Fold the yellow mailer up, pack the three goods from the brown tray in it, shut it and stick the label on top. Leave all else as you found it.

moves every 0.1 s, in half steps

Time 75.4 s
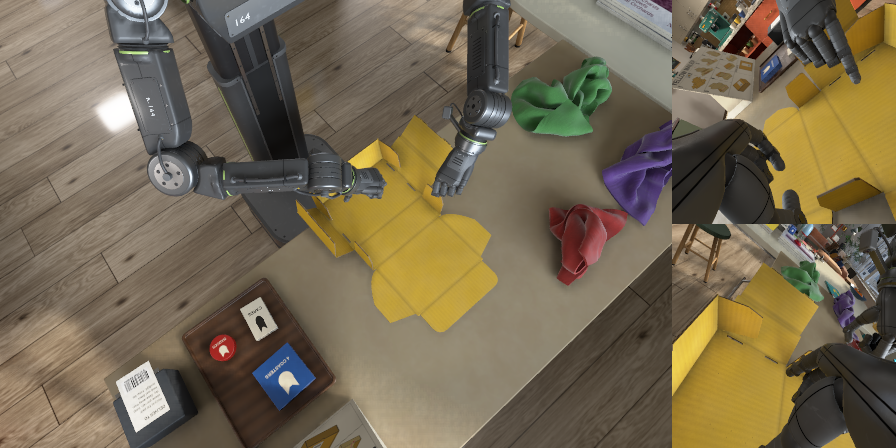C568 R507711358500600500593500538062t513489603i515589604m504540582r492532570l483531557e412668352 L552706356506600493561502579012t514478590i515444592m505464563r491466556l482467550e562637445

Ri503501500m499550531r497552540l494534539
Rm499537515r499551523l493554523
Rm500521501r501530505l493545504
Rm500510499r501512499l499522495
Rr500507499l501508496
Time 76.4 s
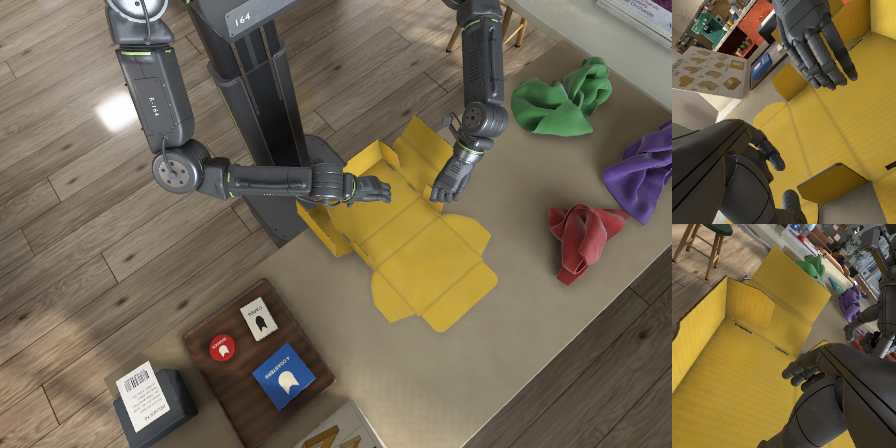C568 R507722358500600501593500538072t513497605i517582606m503583605r490583602l477583588e413669355 L552716356506600493564502577012t514478590i515444592m505464563r491466556l482467550e559642443

R497590501t500502500i500499500m500499500 L500570504e472538480
R496574503t500512500i500494501m500496500 L498554504t500495500i500505500e477528480
R496554503t501523497i500487500m500493499 L497532501e486516484
R499534502t500496499i500502499m500499500 Li500505500
R497524501t499488498m500503500 Li501505500
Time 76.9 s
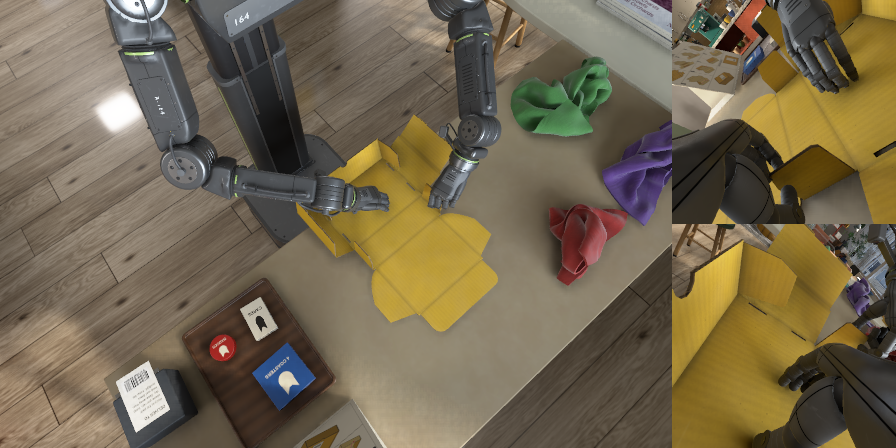C568 R507733358500600500593500538055t513508606i517574606m503577605r490581602l477582589e415672358 L552724356506600493564502577005t514474590i515449592m505464562r491466556l482467550e556647440

Rt499486498i501510498 L499504502500502500500i501505500
Rt499486498 Lt501498500i501505500
Rt499486498i500501500m500505501 Lt500498500i500505500
Rt499486498 Lt500496500i500503500
Rt499485498m499507502 Lt500496500i500500499
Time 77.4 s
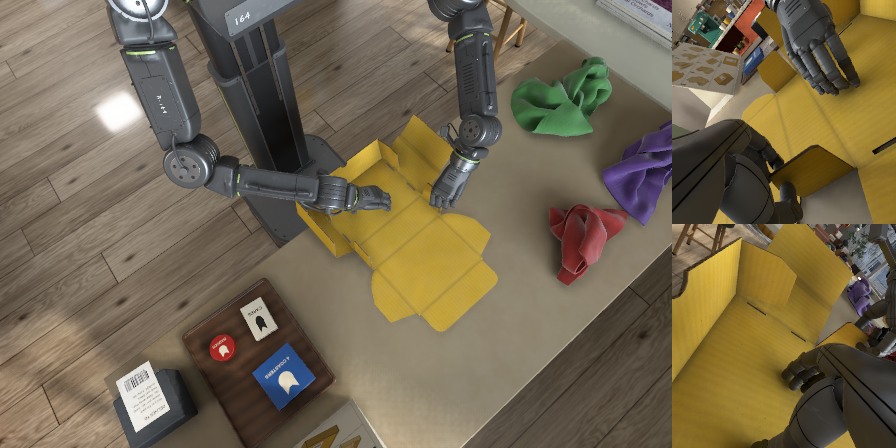C568 R508733358500600500593500538065t513501605i518581605m504576604r490581602l477582589e416672358 L553724357506600493564502577000t514470591i515454593m505464561r491466556l482467550e555647440

Rt498485497m499508501 Lt500496500
Rt499488497m499509501 Lt500496500
Rt499496499i500498500m499508502 Lt500496500
Rt500500501m498507503 L493496510498498499500t500500499
Rt500503501i500496501m498507503 L481486522494494495500t502491494i502509495m500500499r500500499l500500499
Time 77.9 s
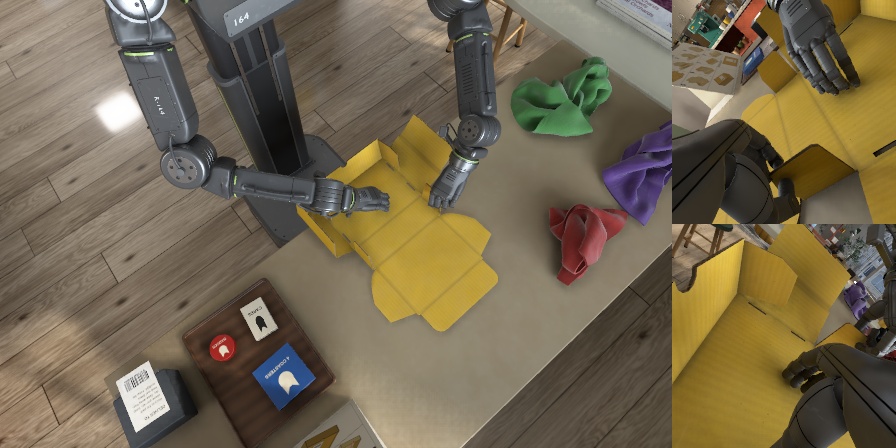C568 R507734358503600501592497538079t512489603i517582605m504579604r490581602l477582589e415673359 L552724356506600493564502577000t514467591i516453592m505464562r491466556l482467550e555647440

Rt500504501m498508503 L465480534490492493500t503482487i504518487m500500498r500500497l500500498
Rt500506501 L455480547486490491500t505477481i504522481m500500497
Rt500507501m498509502 L448488552486488491500l501500498
Rt501508501m497509502 L445498553486484493500t507476481i505522481m500500497r500500498l501499498
Rt501509501 L441510552487484496500r500500498
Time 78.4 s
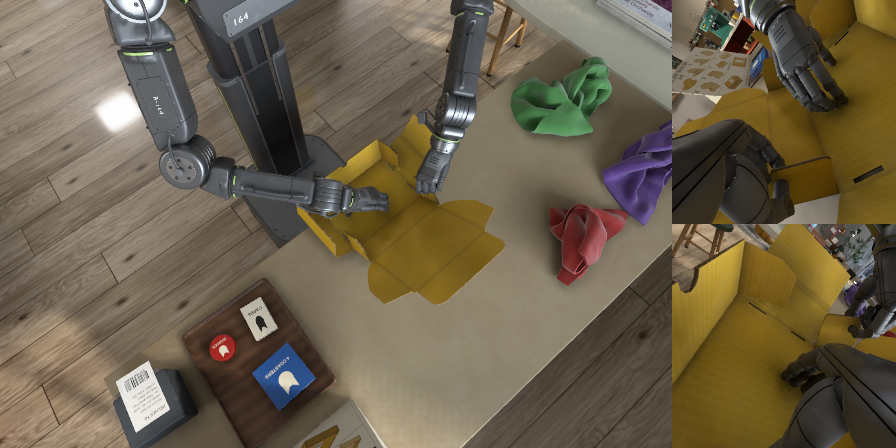C568 R507734358503600501592497538076t512492603i517580606m504581605r490581602l477582589e415672359 L545720363514598485558504581000t510465590i516454591m505463558r492466552l482467547e562642451

R499518502499500506500t501509501m497508502 L444520546486482497500m500500497r500500498l500500498
Rt501509501i500501500 L449528542486482497500
Rt501509501 L457534537486482497500m500500498r500500498l500500498
L467538531487484498500
Rt501508501 L476540522492488498500i506523479m500499498r500499498
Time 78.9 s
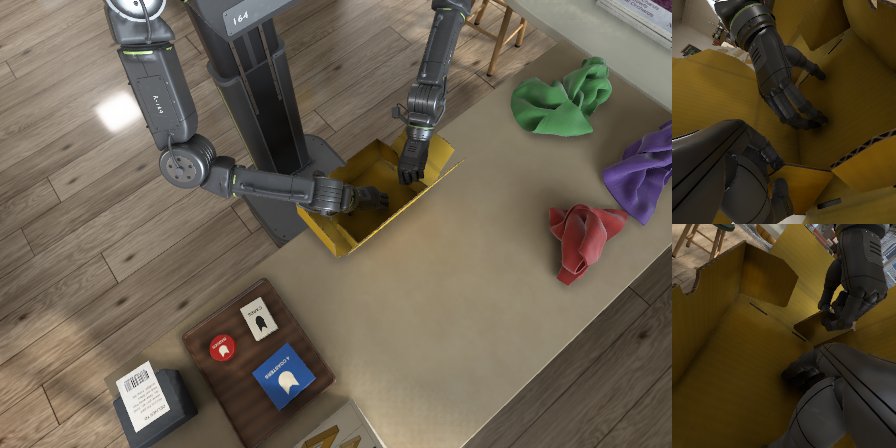C568 R507733358502600500592498538071t512497604i517581606m503581605r490581602l477582589e415672358 L535724372519595477547512587000t510465589i516454592m505463554r492466549l482466544e558652464

R500504500t501504502i500503500m498511501r500503500l500502499 L485536513496492500500
R500478500t502503502m498512501 L493528505498496499500t510478484l500499499
R503446499m499512500 L500520500
R504412497t501498500m501504500 Lt508478483r500499499
R501392498t500496499m502494499
